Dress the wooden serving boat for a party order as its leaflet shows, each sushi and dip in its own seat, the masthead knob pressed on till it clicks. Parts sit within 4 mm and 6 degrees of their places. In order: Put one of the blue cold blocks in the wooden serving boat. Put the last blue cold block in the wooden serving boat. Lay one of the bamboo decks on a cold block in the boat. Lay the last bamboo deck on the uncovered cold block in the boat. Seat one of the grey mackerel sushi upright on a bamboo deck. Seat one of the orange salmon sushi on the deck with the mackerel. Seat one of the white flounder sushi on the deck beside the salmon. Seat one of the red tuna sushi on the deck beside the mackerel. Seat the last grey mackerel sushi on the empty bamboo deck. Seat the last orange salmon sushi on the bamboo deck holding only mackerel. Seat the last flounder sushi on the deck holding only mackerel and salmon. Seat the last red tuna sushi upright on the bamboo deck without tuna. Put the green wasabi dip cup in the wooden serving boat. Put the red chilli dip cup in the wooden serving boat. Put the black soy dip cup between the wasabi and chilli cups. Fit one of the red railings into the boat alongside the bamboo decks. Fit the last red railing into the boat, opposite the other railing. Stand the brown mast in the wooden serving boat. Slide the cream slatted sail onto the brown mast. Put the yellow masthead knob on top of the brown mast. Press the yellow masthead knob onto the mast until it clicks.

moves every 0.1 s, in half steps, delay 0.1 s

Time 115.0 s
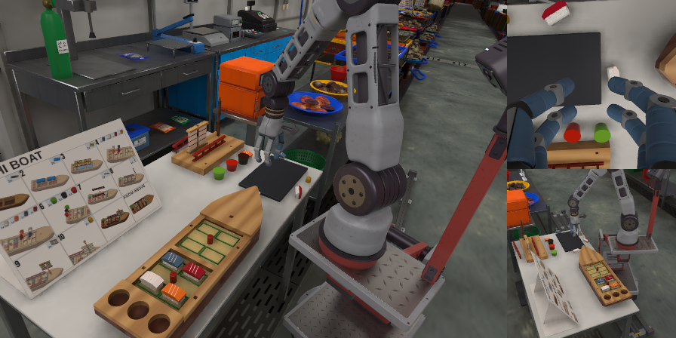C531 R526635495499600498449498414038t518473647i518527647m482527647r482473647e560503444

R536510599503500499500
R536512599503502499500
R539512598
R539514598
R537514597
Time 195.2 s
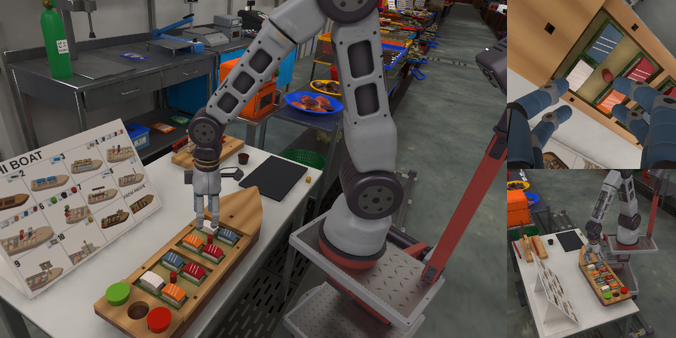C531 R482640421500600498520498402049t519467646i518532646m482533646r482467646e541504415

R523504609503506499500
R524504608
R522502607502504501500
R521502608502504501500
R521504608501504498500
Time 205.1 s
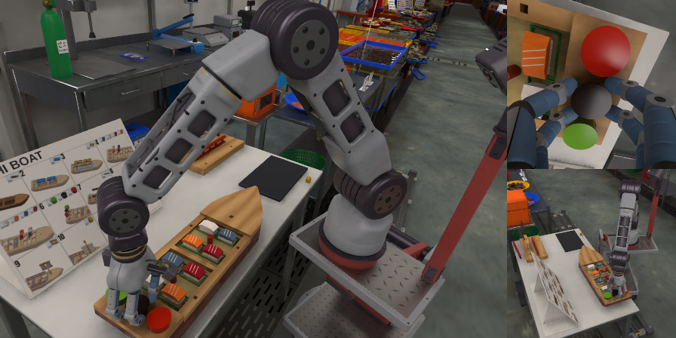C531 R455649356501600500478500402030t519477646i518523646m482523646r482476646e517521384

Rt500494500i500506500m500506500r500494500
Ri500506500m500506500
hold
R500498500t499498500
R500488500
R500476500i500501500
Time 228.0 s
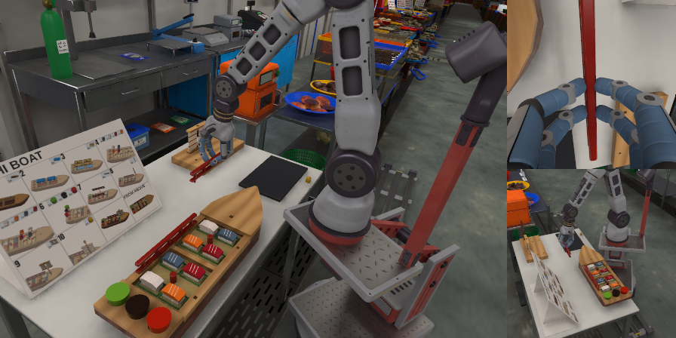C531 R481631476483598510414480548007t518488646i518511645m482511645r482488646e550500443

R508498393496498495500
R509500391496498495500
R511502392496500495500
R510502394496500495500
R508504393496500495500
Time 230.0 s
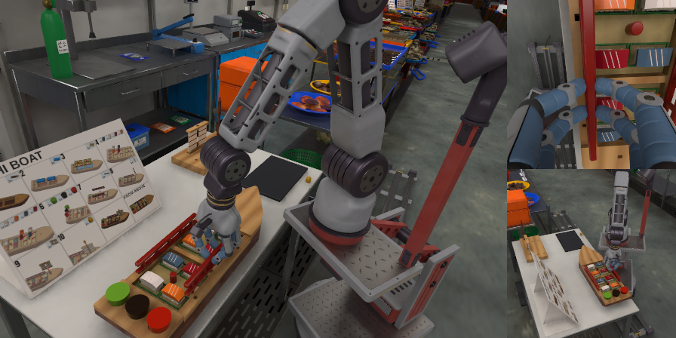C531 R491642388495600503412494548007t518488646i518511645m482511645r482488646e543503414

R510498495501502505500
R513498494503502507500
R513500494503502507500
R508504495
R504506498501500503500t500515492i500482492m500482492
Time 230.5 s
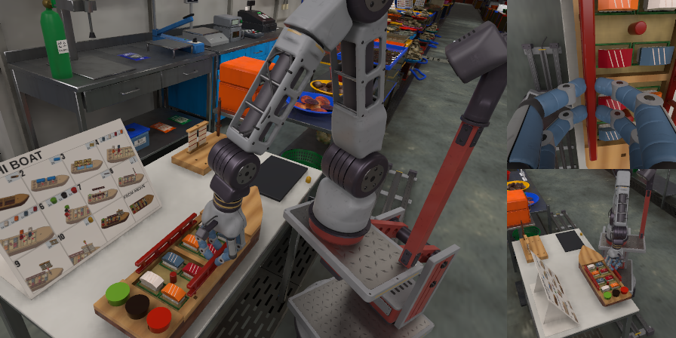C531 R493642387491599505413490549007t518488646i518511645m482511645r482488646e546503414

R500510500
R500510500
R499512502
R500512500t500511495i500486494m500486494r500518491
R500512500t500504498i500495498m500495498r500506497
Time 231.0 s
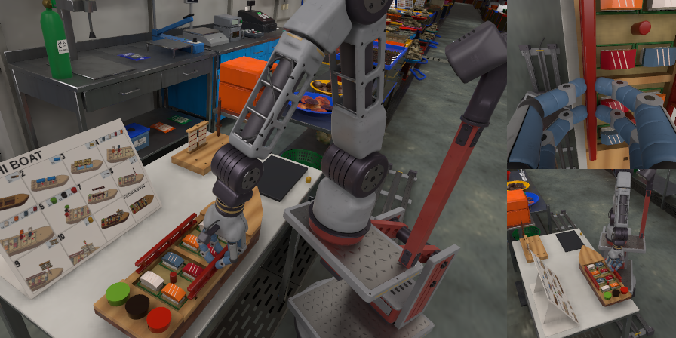C531 R493644387490599505414488549007t518488645i518511645m482511645r482488646e544503413

R500512500t500499500i500500501m500500501r500499500
R500512500i500501500m500501500
R500510500
R500506500t500499500i500501499m500501499r500500499
Rr500499500
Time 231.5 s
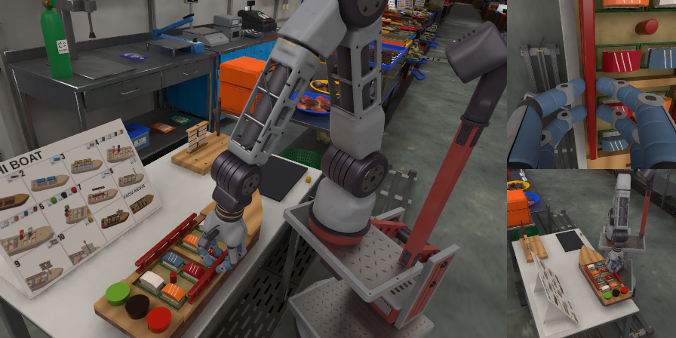C531 R493647387490599505414488549011t518486646i518513646m482513646r482486646e542505411

Ri500501500
Rr500499500
Rt500499500i500501500m500501500r500499500
Rt500498500i500502500m500503500r500498500
Ri500502500r500498500
Rt500498500i500503501m500503501r500497500
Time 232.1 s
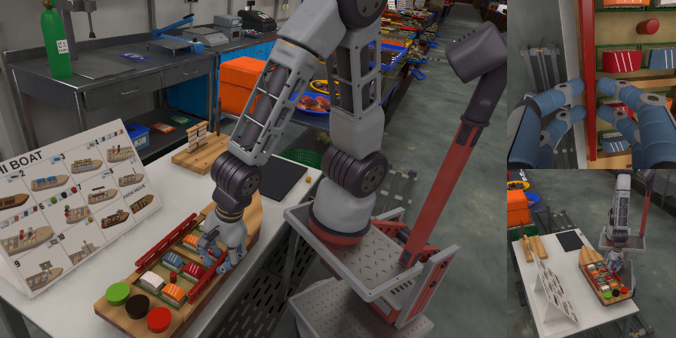C531 R493648387490599505414488549014t518484646i518514645m482515645r482485646e541505411

R500498500t500497500i500504501m500503501r500497500
R500484500t500497501m500503501r500497501
R500466504
R499446525
R497438552501500498500
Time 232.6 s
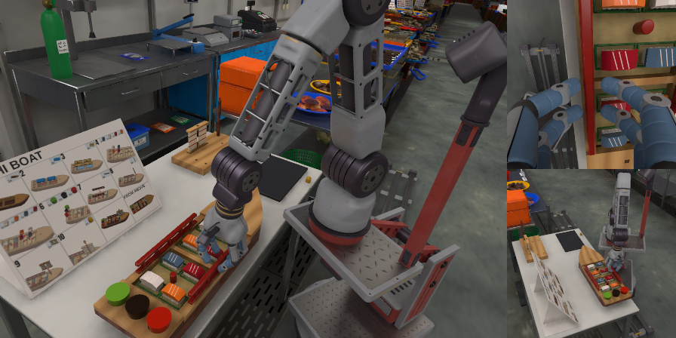C531 R493644387490599505414488549022t518480647i518519646m482519646r482481646e544503413

R497450580
R495470597499500497500i500501501
R495480606
R495484609i500501500
R495484609501500498500
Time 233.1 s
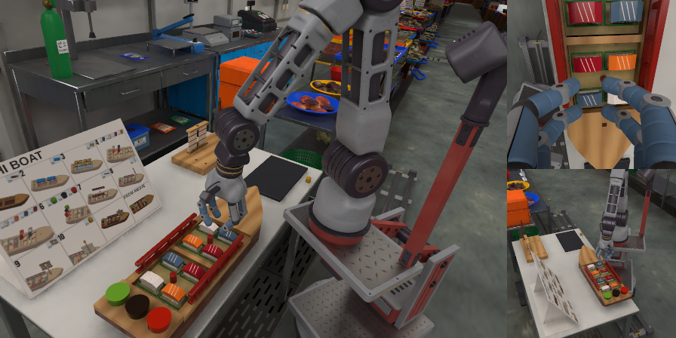C531 R492633409491600504413490549024t518480647i518520647m482519646r482480647e556499426

R495484606
R495484606501500498500
R493484608
R492484610
R493482608501500498500
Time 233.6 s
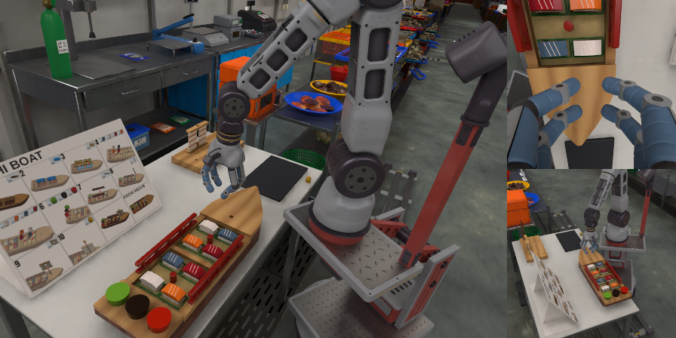C531 R490628438492600503413492549024t518480647i518520646m482519646r482480647e560498433

R493482608
R493484608501502498500
R493484608
R492484610502500497500
R492484610
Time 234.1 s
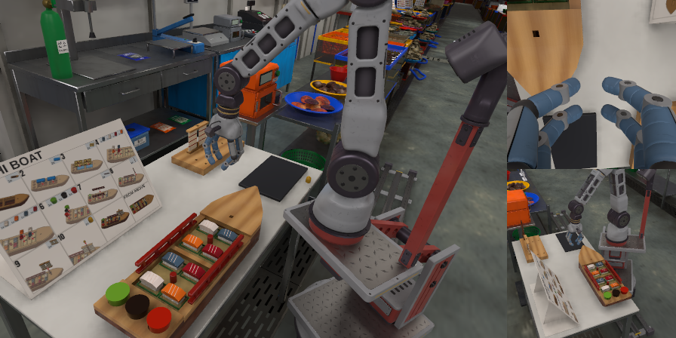C531 R488624464493600503413493550024t518480647i518520646m482519646r482480647e558498439

R492484610501500498500
R493484608
R492484610501500498500
R493484608
R493484608501500498500
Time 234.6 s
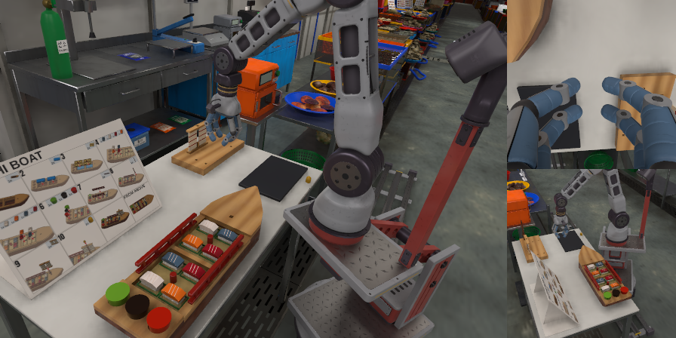C531 R486619496495600502413494549024t518480647i518520646m482519646r482480647e551501449

R493484608501500498500
R492484610
R493484608501500498500
R493484608
R493484608501502498500
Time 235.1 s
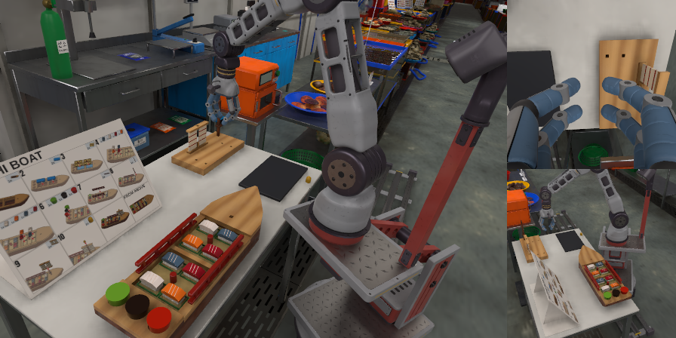C531 R484614525496600502413496549024t518480647i518520646m482519646r482480647e544506464

R493484608499502497500
R493484608
R495484609501500498500
R495482609
R493484608501500498500
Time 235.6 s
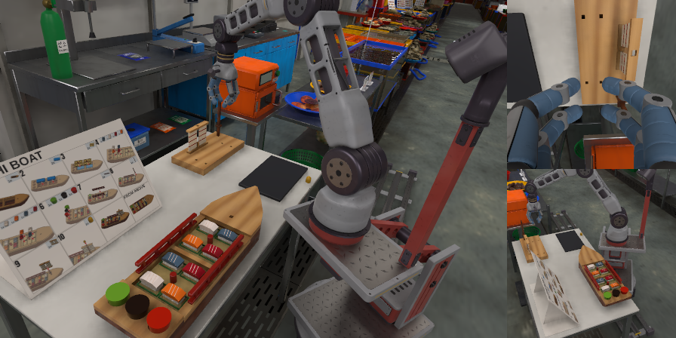C531 R482610551498600501413498550024t518480647i518520646m482519646r482480647e538517482

R493484608
R492486607501500498500
R493488601
R494498587
R498512557500500500500
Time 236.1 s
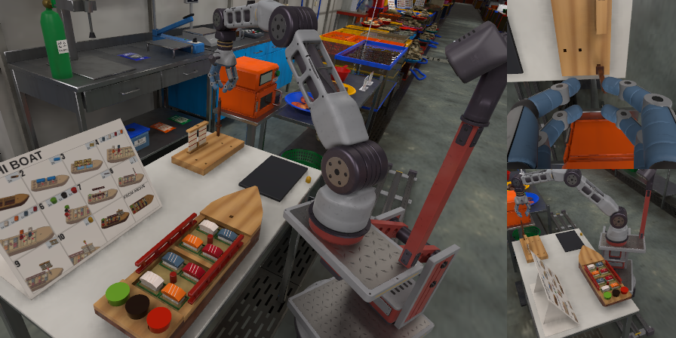C531 R480605582500600501413499550024t518480647i518520646m482519646r482480647e531536502

R498526527
R498520508
hold
R500500500
hold
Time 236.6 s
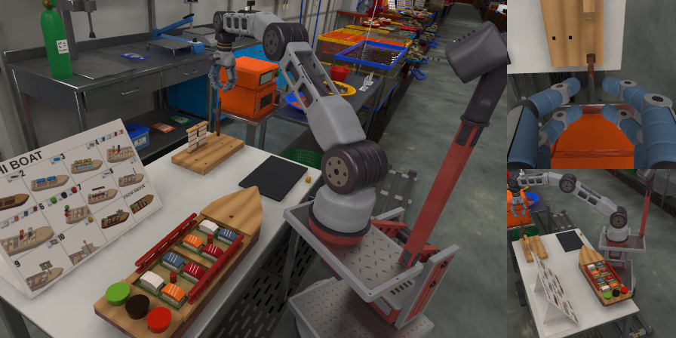C531 R479609590500600501413499550024t518480647i518520646m482519646r482480647e529545509

R500502500
R500514500
R500528500
R499544502497498501500
R500552500
R502550501
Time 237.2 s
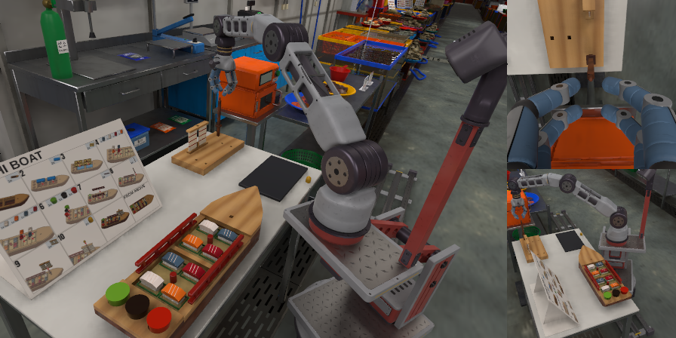C531 R479614590500600500413500549024t518480647i518520646m482519646r482480647e529546509

R500540500t500502500i500499500m500500501r500502500
R499534502t500505500i500495500m500496501r500505500
R500526500t500505500
R500516500t500501500i500498500m500498500r500501500
Rt500505498i500493498m500492497r500508498
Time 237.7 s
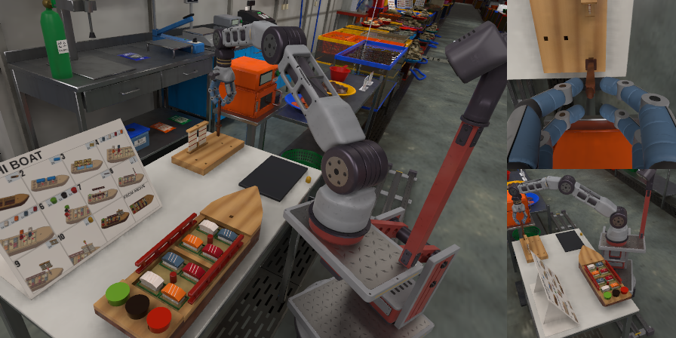C531 R479625590500600500413500549016t518484647i518517646m482517647r482484647e528548510

Rt500501500i500498500m500498500r500501500
Rt500501500m500499500r500501500
Rt500503501i500498501m500498501r500502501
Rt500504500i500496500m500496500r500504500
Rt500505500i500495500m500495500r500505500
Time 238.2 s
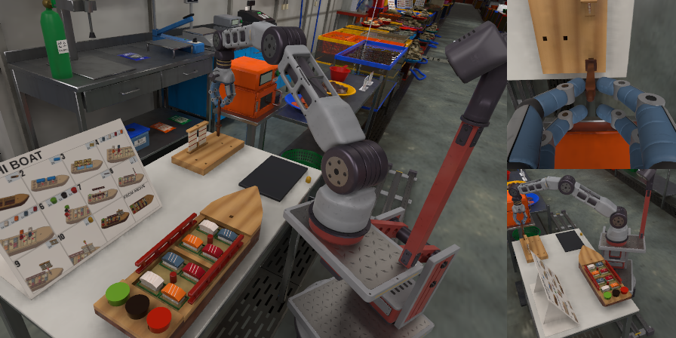C531 R479626590500600500413500549010t518487646i518513646m482513646r482487646e528548510

Rt500500499i500500499m500495500r500505500
Rm500495500r500505500
Rt500502499i500498499m500499499r500501499
Rt500509497i500488496m500492495r500508495
Rt500514495i500480492m500483491r500517491
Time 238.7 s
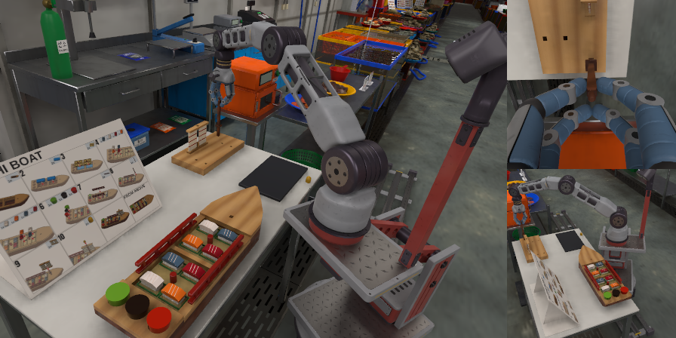C531 R479626590499600500413500549009t518488646i518513646m482507647r482493647e528548510

Rt500517492i500474488m500478488r500522488
hold
hold
R500484500t500517492
R500464500
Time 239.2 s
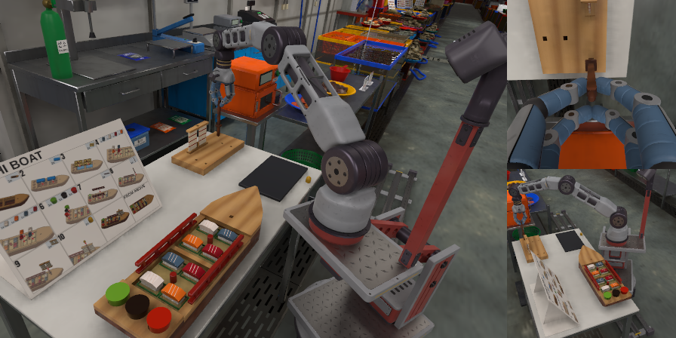C531 R479626590500600500413500549004t518490646i518511646m482505645r482495645e528548510

R500434500
R500418496
R503424476
R504446454
R509472426
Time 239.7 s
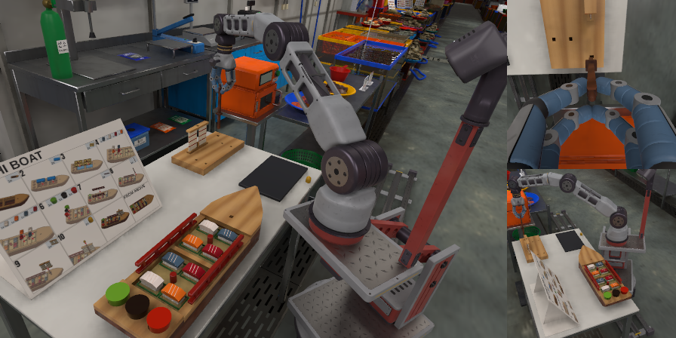C531 R480611589499600500413499549004t518491646i518511647m482505645r482495645e529543508

R513490405
R513494393
R513496393
R513496393
R514496394
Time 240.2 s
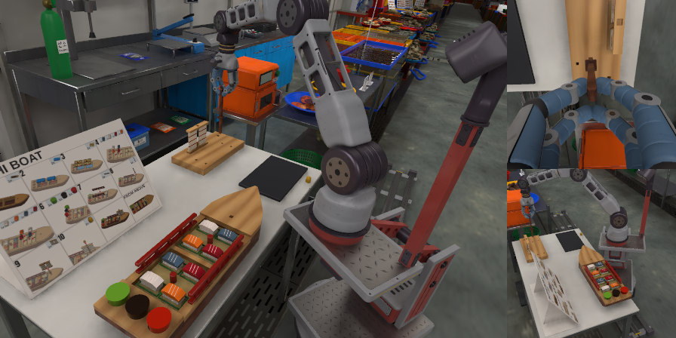C531 R483606564499600500413499549004t518491646i518511647m482505645r482495645e536521488

R514496394498498499500
R513496396
R512496395
R513496393
R514498394
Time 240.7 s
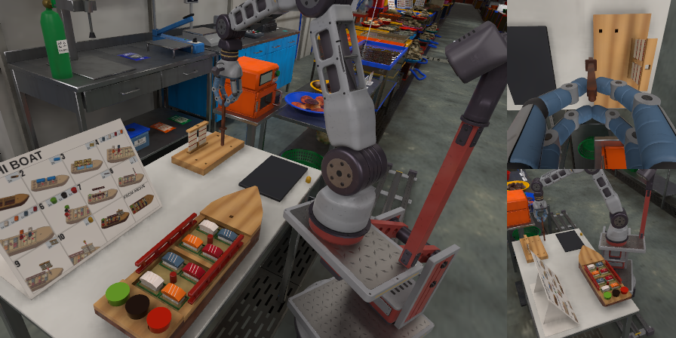C531 R487605536500600500413500548004t518491646i518511647m482505645r482495645e544508469

R513498396
R513496396
R513496396
R513496396
R512496395
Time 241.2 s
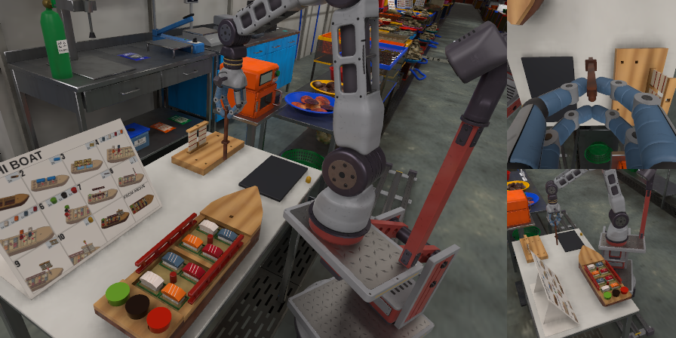C531 R491604508500600500413500548004t518491646i518511647m482505645r482495645e555500451

R513496393
R513498396
R513496396
R513496396498500499500
R513496396
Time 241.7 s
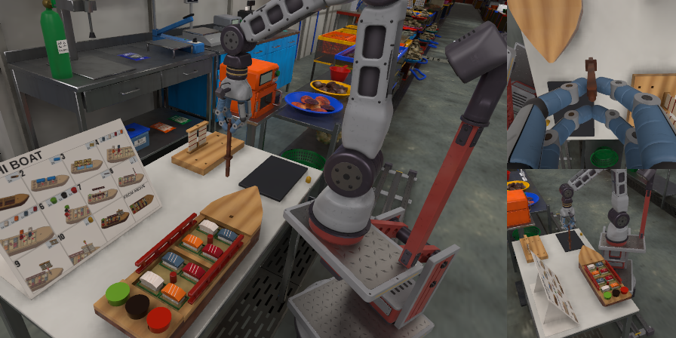C531 R495603480500600500413500549004t518491646i518511647m482505645r482495645e568497437

R512498395
R512496395500500500500
R512498398
R513502405
R510508417
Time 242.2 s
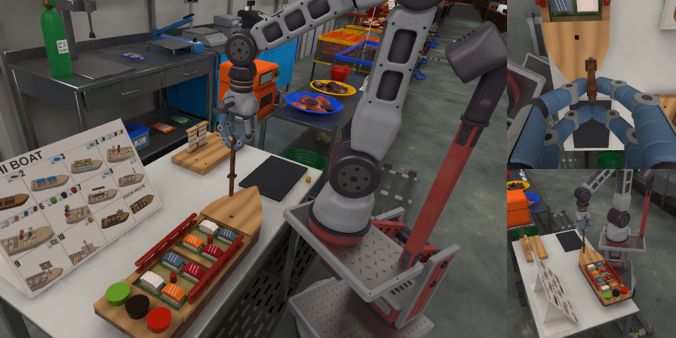C531 R498603454500600501413500549004t518491646i518511647m482505645r482495645e581497431

R504518446
R501526475
R500520493
hold
hold
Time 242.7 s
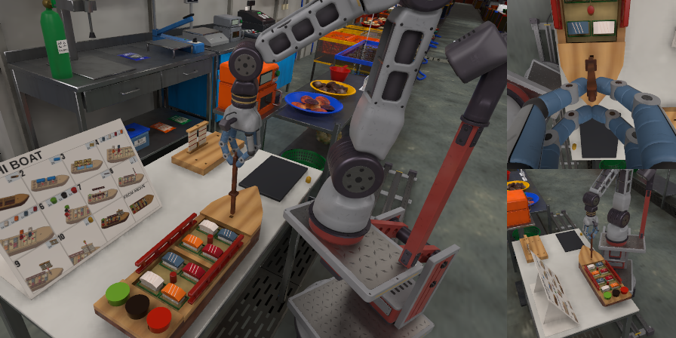C531 R501607439500600501413500548004t518491646i518511647m482505645r482495645e582497432

hold
hold
R500500500499498502500
R500504500
R500510500
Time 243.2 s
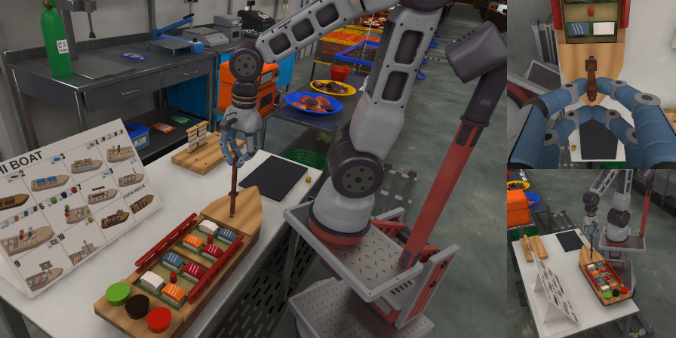C531 R501607439499600500412500548004t518491646i518511647m482505645r482495645e582497432

R498516499502500501500
R500520500
R500528500
R500534500
R500534500
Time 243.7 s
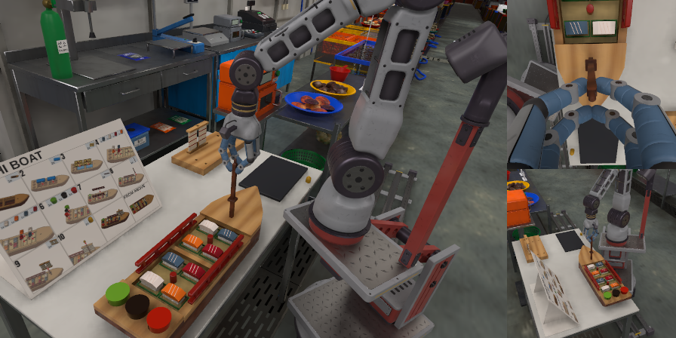C531 R500613439499600501412499548004t518491646i518511647m482505645r482495645e580497432

R503530499
R500518500
hold
R500500500
hold
Rt500513494i500481491m500484492r500516492
Rt500504499i500493498m500494498r500506498
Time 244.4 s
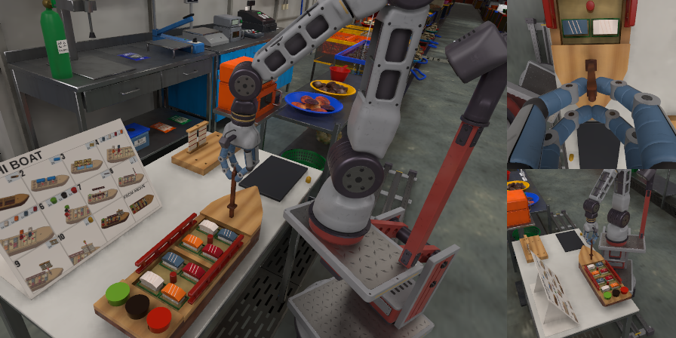C531 R500618439499600501412499548004t518491646i518511647m482505645r482495645e575497432

Rt500499500i500501500m500501500r500499500
hold
Rt500500499
Rt500499500i500500499m500500499r500500499
Rt500497500i500502500m500502500r500498500
Rt500493500i500507500m500508501r500492501
Rt500492500i500508500m500511501r500489501
Rt500495500i500505500
Rr500494501
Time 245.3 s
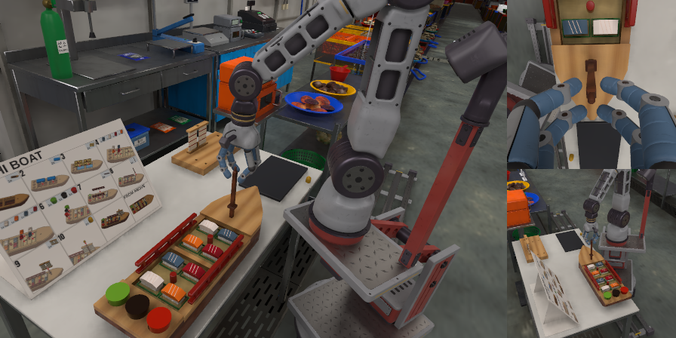C531 R501618439499600501412499548022t518481647i518519647m482516646r482485646e575497432

Rm500503501
R500496500r500498500
R500484500m500501500
R499466502
R498440503
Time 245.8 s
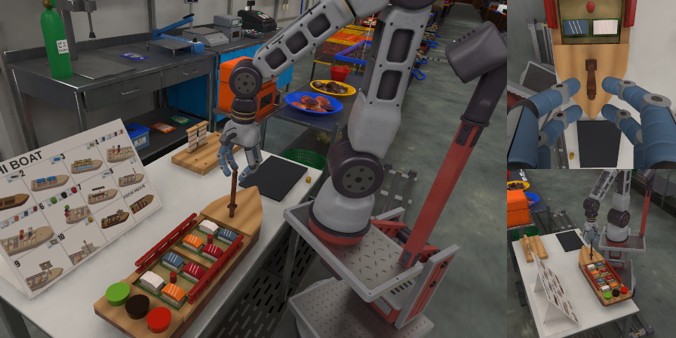C531 R501616439499600501412499548024t518480647i518520647m482519647r482480646e576497432

R496426511
R488444532
R479476558t500498500i500502500m500502500r500498500
R472496581t500495500i500505500m500505500r500495500
R466502596t500495500m500505500
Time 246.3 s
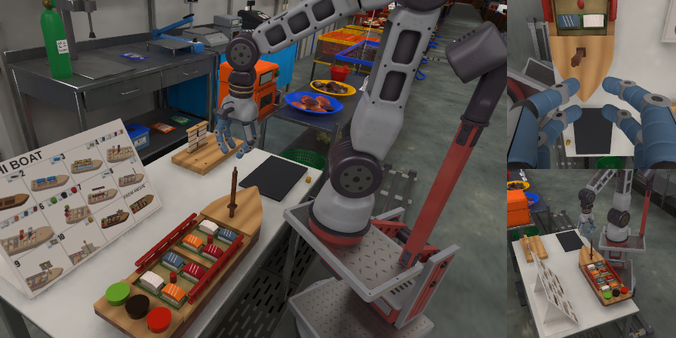C531 R497603448499600500412499548026t518479647i518521647m482520646r482479646e582497431

R464506602501502498500
R465506605
R463506604500500500500
R463508604
R463512604
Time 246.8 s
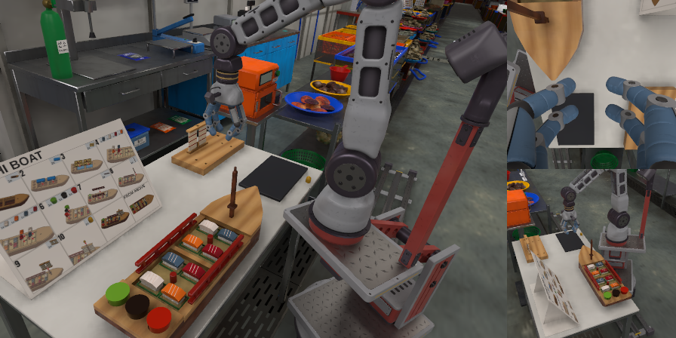C531 R487604475500600499412500548034t518475647i518525647m482525646r482475646e565497437

R463512604
R464512602
R464514602
R464516602
R464516602501500498500
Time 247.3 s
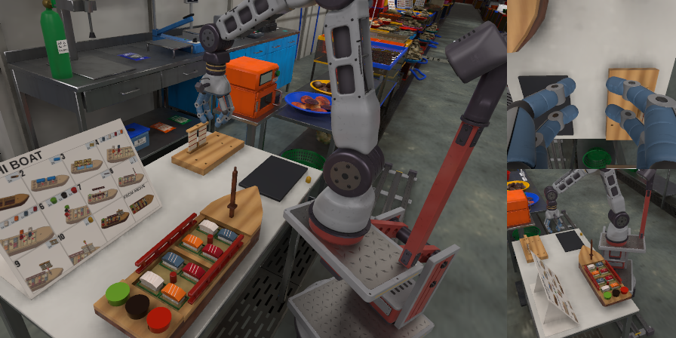C531 R477608503500600499412500548034t518475647i518525647m482525646r482475646e548502452

R464518602
R464520602
R466520603502502501500
R464522602
R464524602
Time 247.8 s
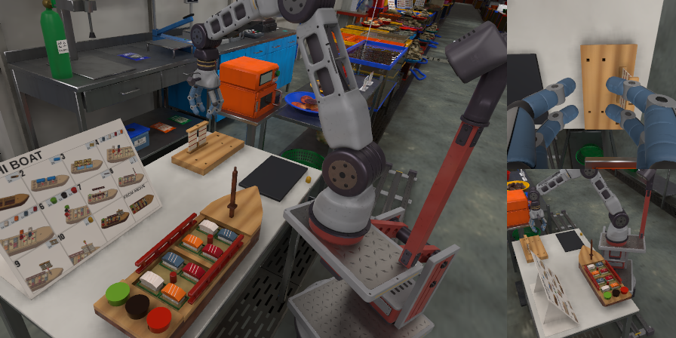C531 R468613530501600499413501549034t518475647i518525647m482525646r482475646e533513470

R466524599
R471526587
R476528572
R485532545
R493534519
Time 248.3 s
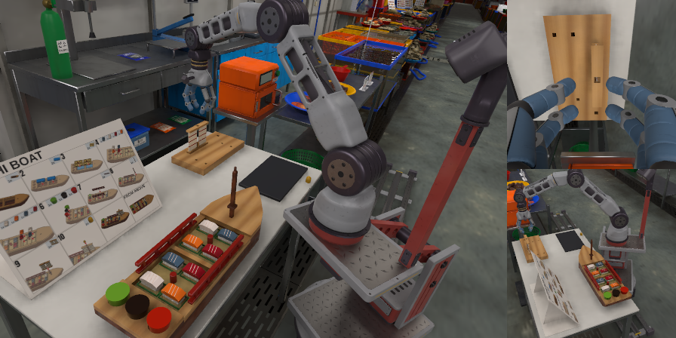C531 R460620553501600499413501549034t518475647i518525647m482525646r482475646e523528487

R498522503
R500508500
R500500500500500500500
R500500500
R500502500
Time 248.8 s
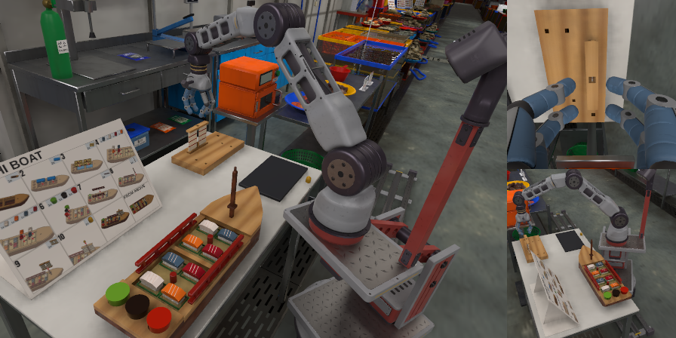C531 R459623554500600500413501549034t518475647i518525647m482525646r482475646e521531489

R501510498
R499522497
R497538498
R497548498503500499500
R498546499
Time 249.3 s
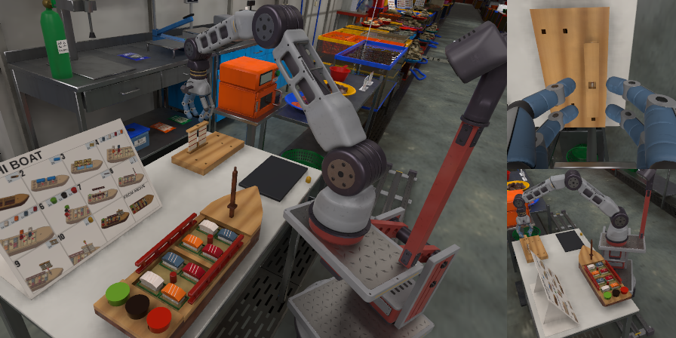C531 R459629554501600500413501549034t518475647i518525647m482525646r482475646e520533490

R498536499t500502500i500498500m500499500r500501500
R500530500t500505500i500495500m500495500r500505500
R501522498t500505500i500495500
R500512500t500501500i500498500m500499500r500501500
Rt500507498i500490497m500491497r500509497
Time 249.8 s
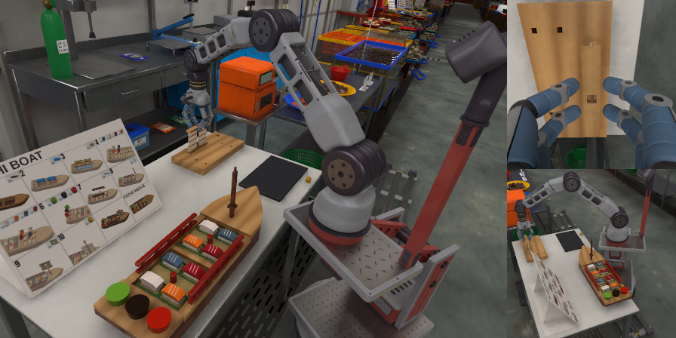C531 R459638554501600501413500549025t518480647i518521647m482521646r482479646e518535491

Rt500501500i500499500m500499500r500501500
Rt500504499i500495499m500495499r500505499
Rt500510496i500486494m500487495r500513495
Rt500519492i500474487m500474488r500526488
Rt500521490i500471485m500472486r500528486
Rt500520491
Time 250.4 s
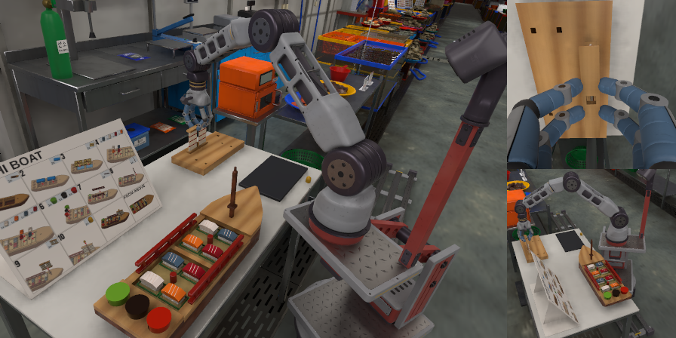C531 R459638554501600501413500549015t518484645i518515645m482516645r482484645e518536491

hold
hold
R500484500
R500464500
R500434500
R500416496
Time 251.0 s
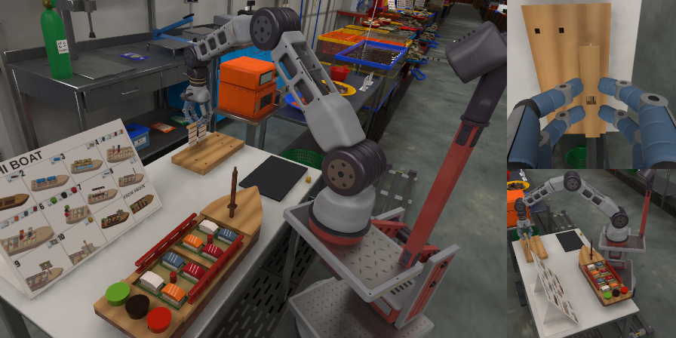C531 R459634554501600501413500549014t518485645i518514645m482515645r482485645e519534491

R507416476
R515432451
R523448427
R527462412
R530466404
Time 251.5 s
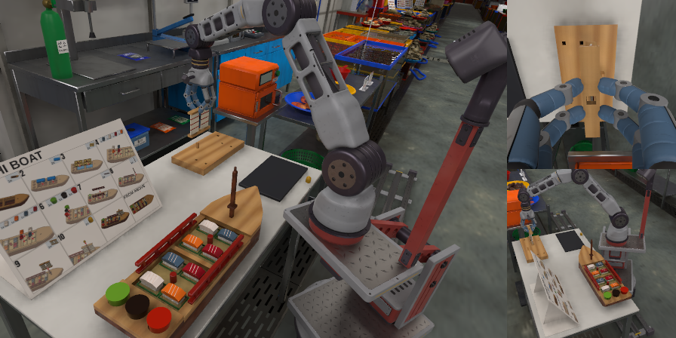C531 R462615542500600501413500549014t518485645i518514645m482515645r482485645e526523481

R531466402
R532466405
R530466404
R530466404
R530468404
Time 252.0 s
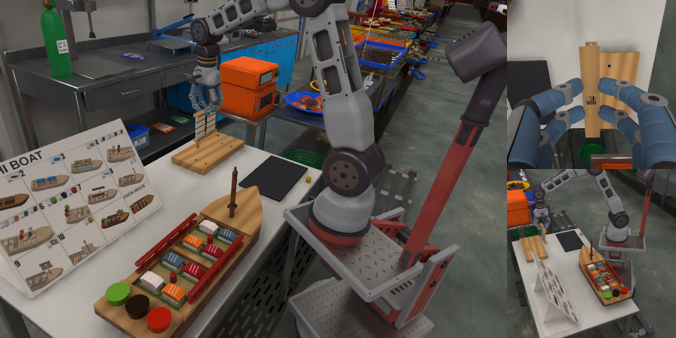C531 R471606516500600501413500549014t518485645i518514645m482515645r482485645e538508463

R532468405497498501500
R532466405
R532466405498500499500
R530466404
R530466404
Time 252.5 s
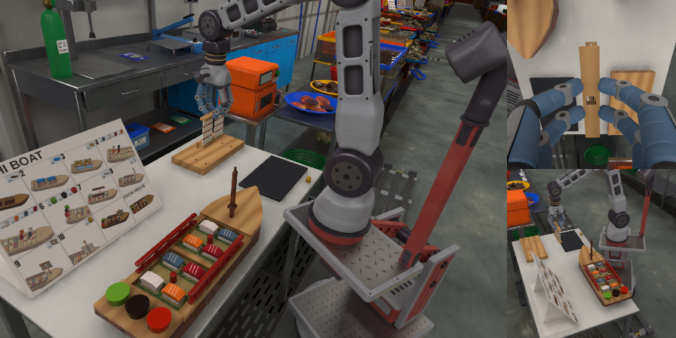C531 R480597490500600501412500548014t518485645i518514645m482515644r482485645e554500446

R530466404
R530466404
R530466404
R530466404
R529468405
